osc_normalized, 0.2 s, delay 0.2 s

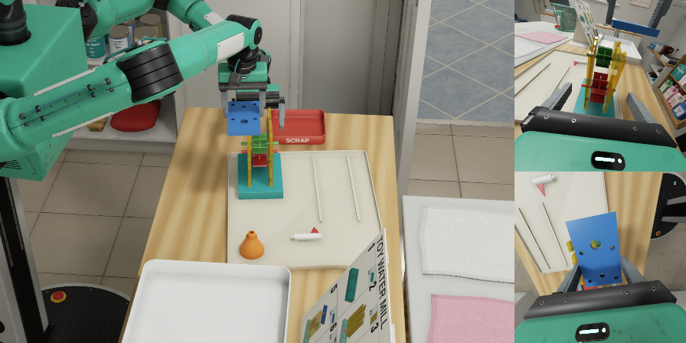R 528 150 1072, 1 1 -100, -98 -22 -1, 73. L 541 254 964, 21 -94 -26, -98 -22 0, 106. Base. Camera 902 -1495 2187, -16 78 -61, 98 20 -1

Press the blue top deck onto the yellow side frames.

[0.070, 0.103, -0.025, -0.013, 0.009, -0.001, -0.15, 0.000, 0.000, 0.000, 0.000, 0.000, 0.000, -0.92, 0.000, 0.000, 0.000]
